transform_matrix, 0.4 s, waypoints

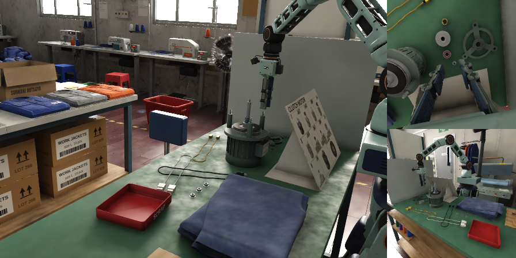R 508 -301 199, 1 -1 -100, -1 -100 1, 36. Base. Camera 64 1067 520, 48 -82 -31, -86 -51 5
matrix: 1.000 -0.013 0.008 0.508 -0.013 -1.000 -0.006 -0.301 0.008 0.006 -1.000 0.199; gripper: 0.036
base: 0.000 0.000 0.000

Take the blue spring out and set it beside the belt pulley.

matrix: 1.000 -0.013 -0.001 0.508 -0.013 -1.000 0.000 -0.222 -0.001 0.000 -1.000 0.266
